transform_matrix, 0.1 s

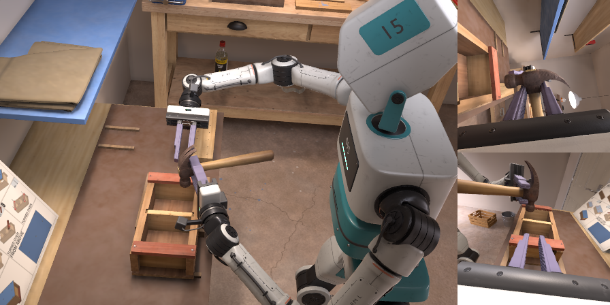R 565 -161 984, 2 94 -35, 100 -2 1, 24. L 523 -53 1055, 34 -94 1, 2 1 100, 31. Base. Camera 446 923 1974, -1 -75 -66, -100 -4 6
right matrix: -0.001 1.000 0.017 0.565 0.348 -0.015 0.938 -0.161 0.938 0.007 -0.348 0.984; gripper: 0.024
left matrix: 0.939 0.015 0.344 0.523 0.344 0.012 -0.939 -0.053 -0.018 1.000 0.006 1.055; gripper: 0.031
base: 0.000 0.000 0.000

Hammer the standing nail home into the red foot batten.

right matrix: 0.000 1.000 0.017 0.564 0.348 -0.016 0.938 -0.161 0.938 0.006 -0.348 0.984
left matrix: 0.953 0.005 0.303 0.502 0.303 0.006 -0.953 -0.095 -0.006 1.000 0.004 1.064; gripper: 0.000
